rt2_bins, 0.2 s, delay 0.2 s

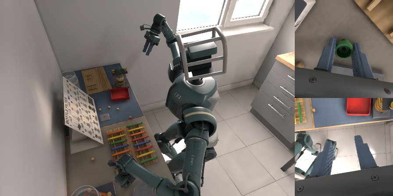R 278 -328 383, 38 18 -91, 43 -91 0, 36. L 375 354 18, 0 0 -100, -65 -76 0, 27. Base. Camera 296 734 979, -2 -72 -69, -100 2 2

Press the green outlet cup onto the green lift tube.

0 128 128 128 128 128 128 171 128 128 136 128 128 128 255 128 128 128
